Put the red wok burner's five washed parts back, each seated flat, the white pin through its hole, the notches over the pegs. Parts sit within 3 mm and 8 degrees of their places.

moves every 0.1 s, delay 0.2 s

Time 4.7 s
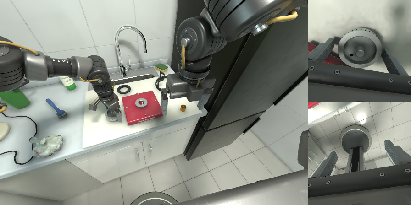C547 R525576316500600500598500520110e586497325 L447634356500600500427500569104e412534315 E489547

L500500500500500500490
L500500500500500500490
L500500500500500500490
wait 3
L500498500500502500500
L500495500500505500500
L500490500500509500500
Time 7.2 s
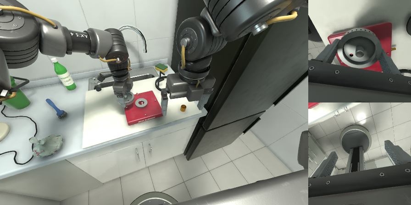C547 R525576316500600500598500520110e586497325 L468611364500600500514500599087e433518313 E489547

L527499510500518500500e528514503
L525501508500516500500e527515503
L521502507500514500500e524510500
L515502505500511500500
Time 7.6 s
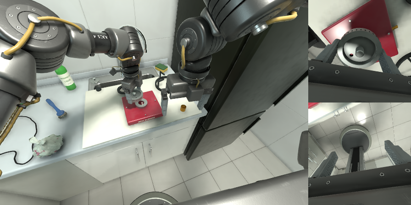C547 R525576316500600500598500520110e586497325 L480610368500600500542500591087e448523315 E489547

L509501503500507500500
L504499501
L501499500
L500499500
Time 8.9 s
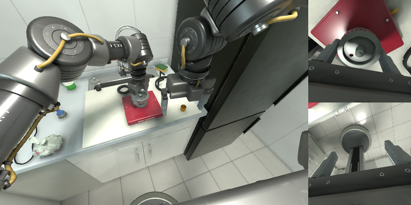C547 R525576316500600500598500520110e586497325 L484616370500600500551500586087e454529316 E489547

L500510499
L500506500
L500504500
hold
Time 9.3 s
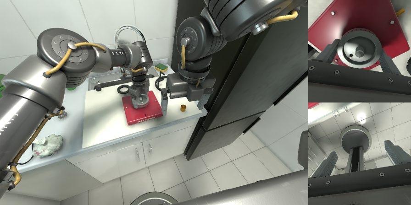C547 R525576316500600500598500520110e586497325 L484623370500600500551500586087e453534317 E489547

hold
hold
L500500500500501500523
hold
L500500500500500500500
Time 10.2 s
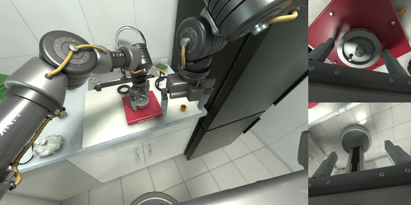C547 R525576316500600500598500520110e586497325 L484624370500600500552500586110e453535317 E489547

L500494499
L500487500
L499479500
L495474498
L487471495500499500500
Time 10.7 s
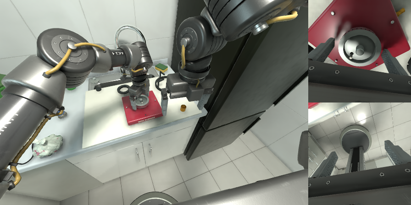C547 R525576316500600500598500520110e586497325 L484621370500600500552500586110e453531316 E489547

L477473491500497500500
L466476488500496500500
L458481485499495500500
L453483483499495500500
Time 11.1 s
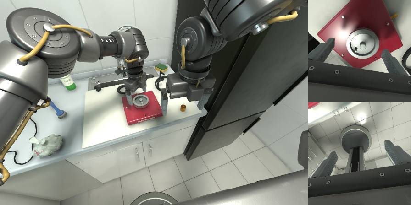C547 R525576316500600500598500520110e586497325 L478610367500600501549500587110e442522315 E489547

L451486482500495500500
L451487481500495500500
L451488481500494500500
L451489481499494500500
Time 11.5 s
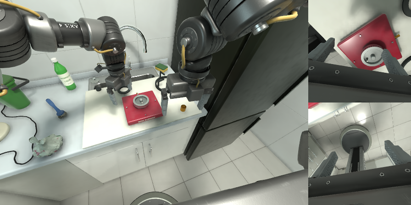C547 R525576316500600500598500520110e586497325 L461603361500600500544500590110e426516312 E489547

L450491482499495500500
L450492482499495500500
L449494481500495500500
L450495481500495500500
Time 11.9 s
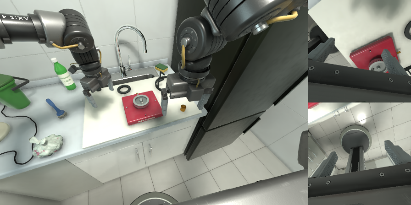C547 R525576316500600500598500520110e586497325 L438599353500600500536500593110e401512303 E489547

L452496482500495500500e466495476
L458497485499495500500
L467498488499496501500
L478499491
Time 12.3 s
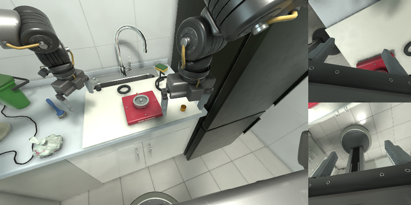C547 R525576316500600500598500520110e587497325 L418597345500600501529499596110e386510293 E489547

L488499495500499500500
hold
L499500500
hold
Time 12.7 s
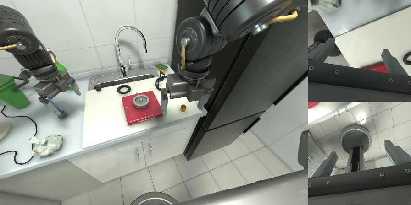C547 R525576316500600500598500520110e586497325 L410596342500600500526500597110e382510289 E489547

hold
B500500499
B502500493
B505500482
R501500500 L501500501 B508500467
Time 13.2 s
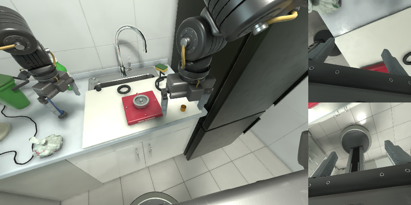C547 R525576316500600500598500520110e586497325 L410596342500600500526500597110e382510289 E489547

B511500454
L503500502 B514499444
L503500501 B516499435
R502500500 L502500501 B517499430
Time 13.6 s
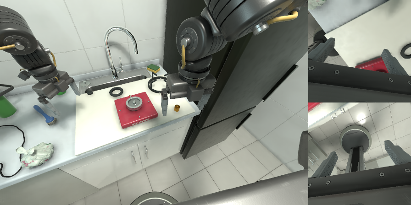C547 R525576316500600500598500520110e589497324 L410596342501600500526500597110e384511293 E489547

B518499426
B519499423
B519499424
B518499428
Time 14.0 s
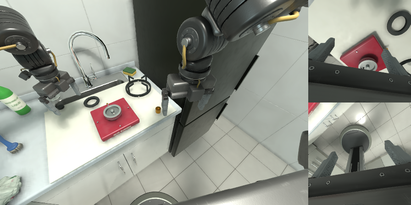C547 R525576315500600500598500520110e587497325 L410596342501600500526500597110e382511290 E489547

R500500500 B516499433
B514499442
B512499453
L499499498 B509499465
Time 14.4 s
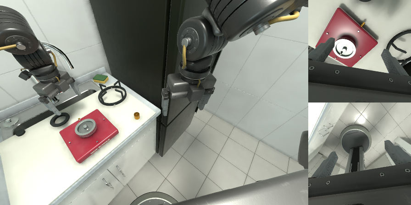C547 R525576315500600500598500520110e587497324 L410597342500600500526500597110e382510289 E489547

B506500478
L498500498 B502500491
R498499499
hold
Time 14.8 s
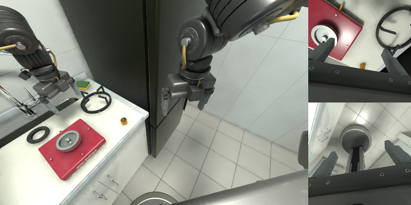C547 R525576315500600500598500520110e586497324 L410596342500600500526500597110e382510289 E489547

hold
hold
hold
E508500
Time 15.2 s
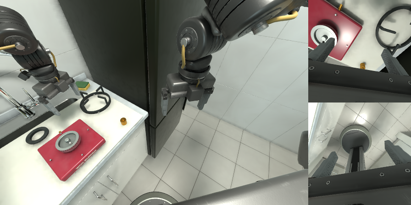C547 R525575316500600500598500520110e587497325 L410596342500600500526500597110e382511290 E489547

E532500
E565500
E596500
E614500
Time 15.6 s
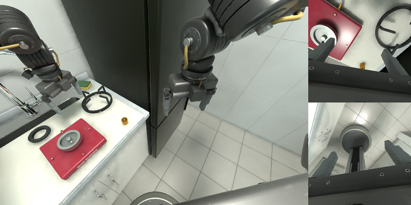C547 R528576315500600500599500516110e590497322 L414596345500600500530500596110e384511294 E491547

E615500
E595500
E562500
hold
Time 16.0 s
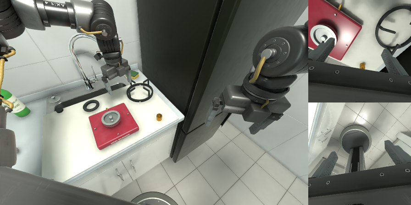C547 R563576293500600500595500468110e621497270 L477596374500600500571500570110e426511342 E519547

hold
hold
hold
hold
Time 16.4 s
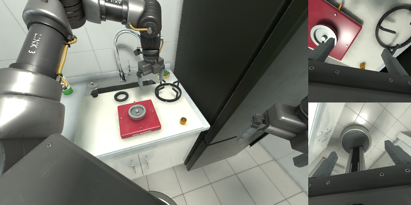C547 R572575283500600500588500453110e625497251 L500596376500600500581500558110e444511353 E528547

hold
L495502501
L490505504
L480510507
L472514510
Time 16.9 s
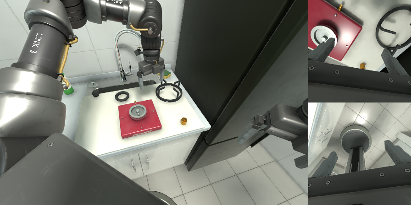C547 R572576283500600500588500453110e625497251 L499597376500600500581500558110e444511353 E528547

L464518513
L460521514
L459523514
L460525515e474514500
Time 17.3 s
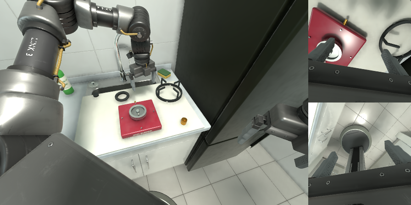C547 R572575283500600500588500453110e625497251 L487603381500600500581500558110e436515354 E528547

L461526515e476515500
L461526514e474523501
L462527514e474526501
L462528514e478524500
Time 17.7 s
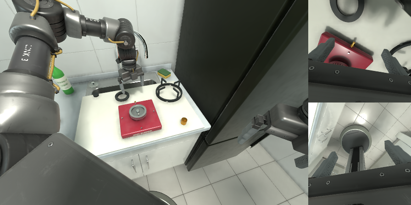C547 R572576283500600500588500453110e625497251 L468615388500600500581500558110e421524355 E528547

L466526513e480523499
L472523510e484521499
L480516507e489515499
L488510504
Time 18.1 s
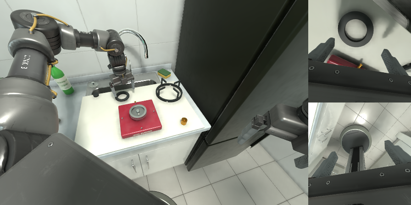C547 R572576283500600500588500453110e626497251 L456625392500600499581500558110e415531354 E528547

L494504502
hold
hold
hold
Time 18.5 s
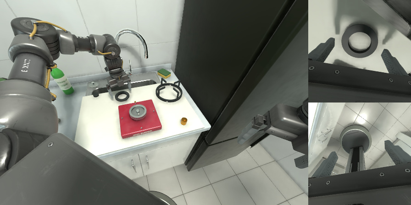C547 R572575283500600500588500453110e625497251 L451629394500600500581500558110e411536354 E528547

hold
L501500500
hold
L501500499
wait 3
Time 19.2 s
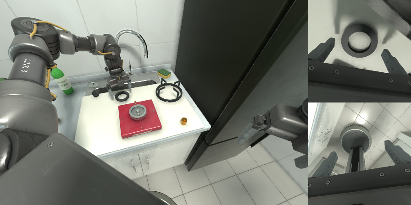C547 R572575283500600500588500453110e625497251 L451629394500600500581500558110e411536354 E528547

L500502500500500501500
L500506501
L500511501
L500515500
L500513500
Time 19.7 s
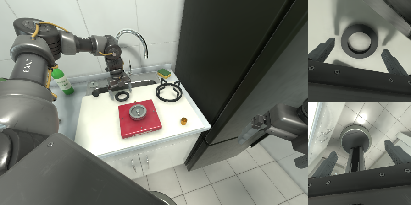C547 R572576283500600500588500453110e625497251 L451631394499600500581501558110e412537355 E528547

L499509500500500500460
L500505500500500500460
L500503500500500500460
L500501500500500500460
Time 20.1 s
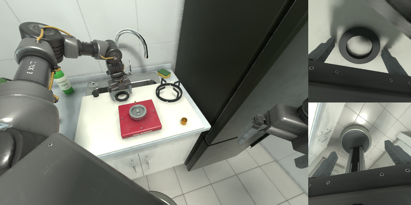C547 R572575283500600500588500453110e625497251 L451635394499600500581501558094e413539355 E528547

L500500500500500500490
L500500500500500500490
L500500500500500500490
hold
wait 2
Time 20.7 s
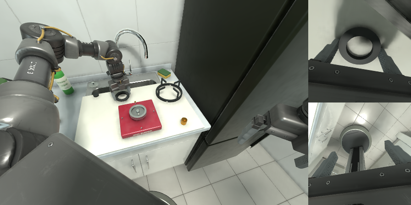C547 R572576283500600500588500453110e625497251 L451635394499600500581501558089e413539356 E528547

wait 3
L499501500
hold
hold
L500497499
L501492498
L505483493
L510475487
L516468478
L520465471
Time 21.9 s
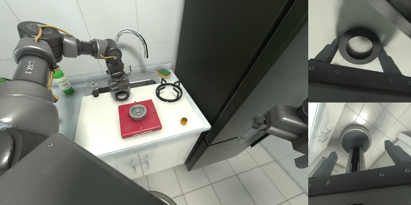C547 R572575283500600500588500453110e626497250 L452631392499600500581501558089e411536354 E528547

L523466466500500500500
L526469464
L528474461e509476497
L529480459e515477499
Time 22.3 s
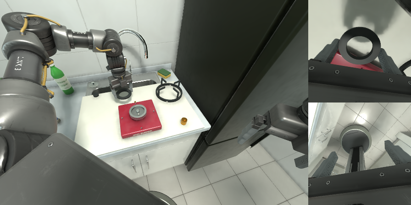C547 R572575283500600500588500453110e625497251 L460618381499600500581500558089e410530352 E528547

L530488457e517482501
L530495457
L528500460
L524503466
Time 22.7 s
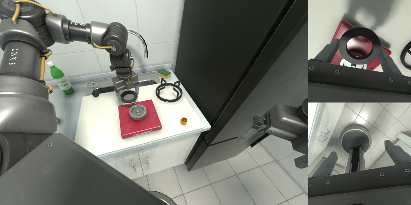C547 R572576283500600500588500453110e625497251 L472611364499600501581500558089e417522353 E528547

L518504475
L512503483
hold
L502500497
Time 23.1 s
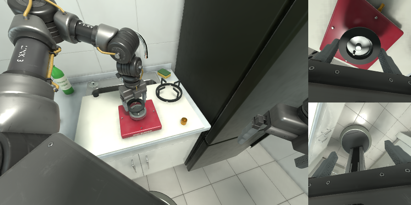C547 R572575283500600500588500453110e625497251 L481612352499600500581501558089e425522355 E528547

hold
hold
hold
L500500500
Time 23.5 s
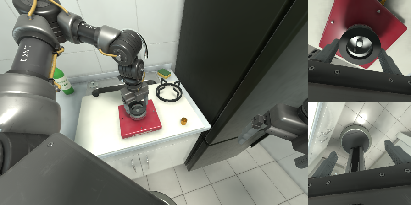C547 R572575283500600500588500453110e625497251 L482613351499600500581501558089e426522355 E528547

L500503500
L500507500
L500510499
L500511500
L500509500
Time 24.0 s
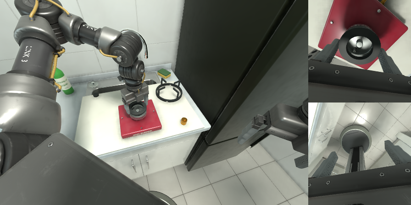C547 R572575283500600500588500453110e625497251 L482614351499600500581501558089e426523356 E528547

L500506500
hold
L500500500
hold
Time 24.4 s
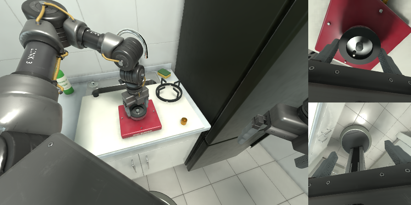C547 R572575283500600500588500453110e625497250 L482618351499600500581501558089e427526356 E528547

hold
L500500499500500500520
hold
hold
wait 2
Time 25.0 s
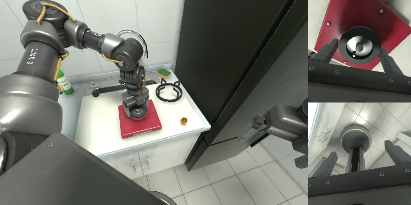C547 R572575283500600500588500453110e625497251 L482619351499600500581501558101e427526357 E528547

hold
L500498500e500495499
L500494500
L506489499
L514485498
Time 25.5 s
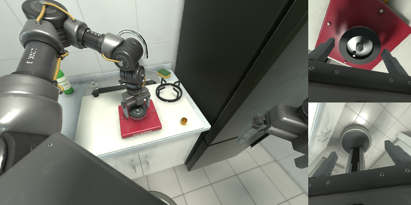C547 R572576283500600500588500453110e625497251 L482618351499600500581501558109e427525356 E528547

L526483498500500500460
L539484497500500500460
L550489495500500500460
L556496494500500500460e555493500
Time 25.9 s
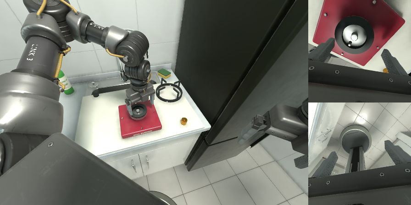C547 R572576283500600500588500453110e626497251 L492611350500600500581500558096e436520356 E528547

L558503494e559498498
L557509494
L555514494
L554519495
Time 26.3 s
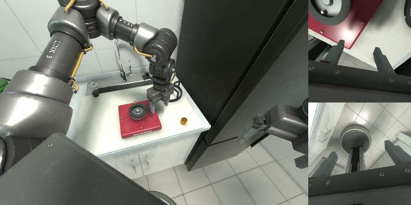C547 R572575283500600500588500453110e625497251 L515612347499600500581501558056e459519356 E528547

L550522496
L544522496
L534518497
L522512498501500499500e522507493
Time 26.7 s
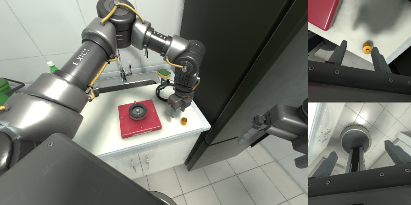C547 R572575283500600500588500453110e625497251 L533619346499600499581501558056e476524354 E528547

L511506499
L504502500
hold
hold
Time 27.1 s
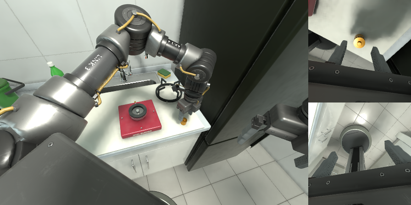C547 R572576283500600500588500453110e625497251 L542624345500600500581500558056e487529351 E528547

hold
L499503499
L499507499
L499512499
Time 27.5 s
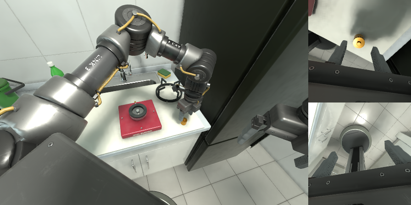C547 R572576283500600500588500453110e625497251 L542624345500600500581500558056e486529351 E528547

L500515500
L500514500
L500511500500500500460
L500506500500500500460
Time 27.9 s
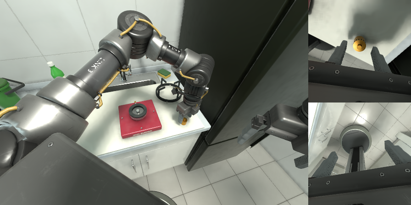C547 R572576283500600500588500453110e625497251 L542629345500600500581500558056e487532352 E528547

L500502500500500500460
L500500500500500500460
L500500500500500500470
hold
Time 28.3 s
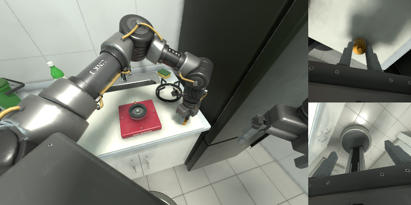C547 R572576283500600500588500453110e625497251 L542631345500600500581500558029e488534352 E528547

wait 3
L499496500
L496491500
L489483501
L480477502
L468472503
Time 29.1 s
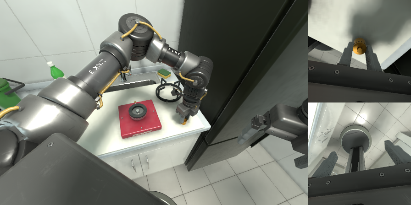C547 R572576283500600500588500453110e625497251 L541629345500600500581500558029e485532352 E528547

L458470504
L452471504e452476506
L448473505e448477504
L447476505e446481502
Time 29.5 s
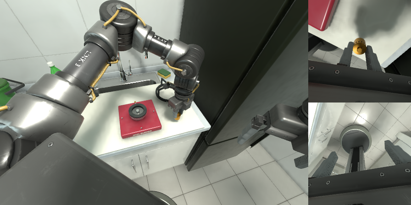C547 R572576283500600500588500453110e625497251 L529619346500600500581500558029e474525355 E528547

L446479505e444486500
L445485505e443490498
L444491505
L449497505
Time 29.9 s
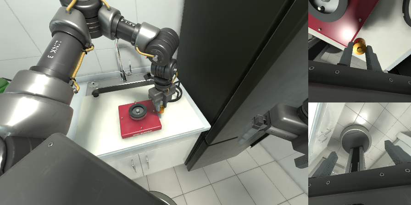C547 R572575283500600500588500453110e625497251 L508609348500600500581500558029e452517356 E528547

L455501504
L468503503
L480502502
L492501501
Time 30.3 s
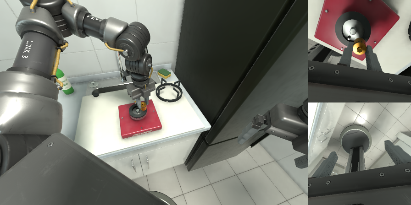C547 R572575283500600500588500453110e626497251 L487607350500600500581500558029e430517354 E528547

L498500500
hold
hold
hold
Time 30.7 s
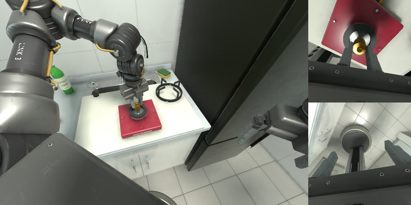C547 R572575283500600500588500453110e625497251 L482608351500600500581500558029e425519354 E528547

L500501500
L500504500
L500510500
L500514500
L500514500
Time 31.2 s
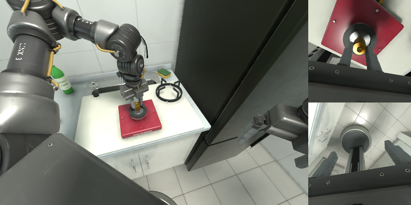C547 R572575283500600500588500453110e625497251 L482609351500600500581500558029e425519354 E528547

L500512500
L500508499
L500504499e502499500
hold
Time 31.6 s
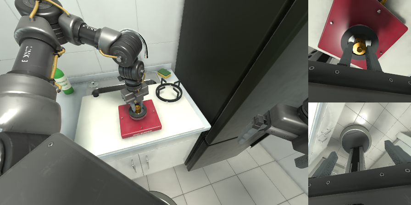C547 R572575283500600500588500453110e625497250 L482615351500600500581500558029e426524356 E528547

L500500500
hold
hold
L500500500499500500527
